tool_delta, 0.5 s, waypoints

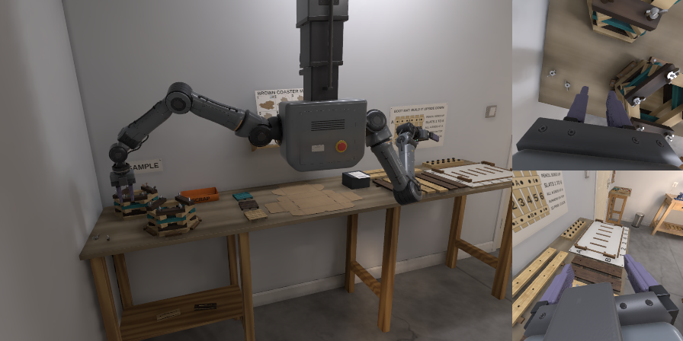R 898 343 1635, 79 36 49, 59 -25 -77, 94. L -583 462 1255, -4 99 10, 93 0 38, 34. Base. Camera 620, -1 28 96, 100 5 0

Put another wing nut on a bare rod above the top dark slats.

R500500500500500500500 L456408558507508452500 B500500500
